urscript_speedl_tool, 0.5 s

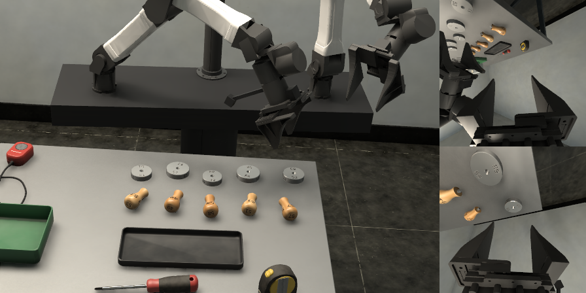R 199 932 1499, 47 84 -26, 51 -1 86, 75. L 370 796 1451, -57 45 -68, 75 -5 -66, 75. Camera 1035, 3 54 84, 100 -5 0

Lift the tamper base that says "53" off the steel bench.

speedl(in_tool([-0.027, 0.026, 0.069, -0.03, -0.03, -0.13]), a=5) # right
rq_move(0) # right
speedl(in_tool([-0.001, 0.000, 0.000, 0.00, 0.00, 0.00]), a=5) # left
rq_move(0) # left
